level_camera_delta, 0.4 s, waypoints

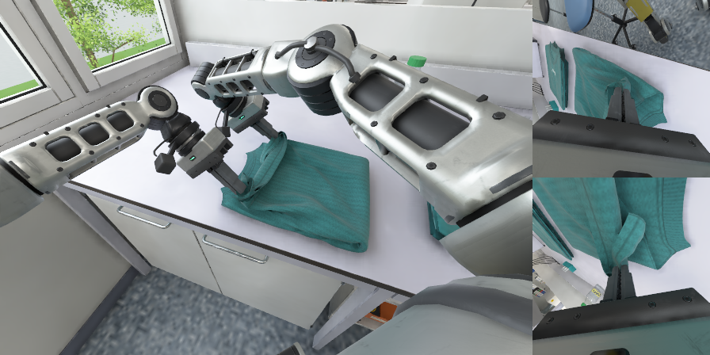R 17 324 498, 69 72 10, -72 65 26, 3. L -60 325 299, 64 73 -23, -69 68 24, 2. Base. Head -24 45. Camera 393, 0 70 71, 100 0 0

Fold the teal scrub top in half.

R495521502499500499499 L492521502499500496499 B500500500
